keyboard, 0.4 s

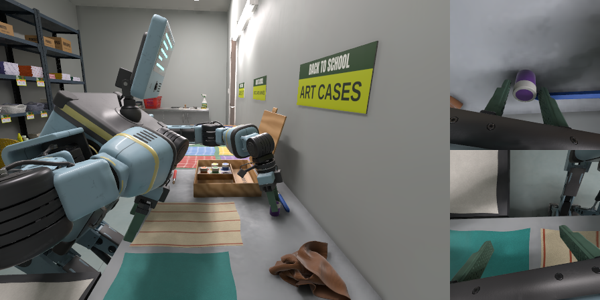R -219 308 513, -43 89 -13, -26 1 97, 110. L 176 360 724, 28 95 -10, 33 0 94, 47. Base. Camera 398, 0 23 97, 100 -2 0

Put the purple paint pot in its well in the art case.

L> x3
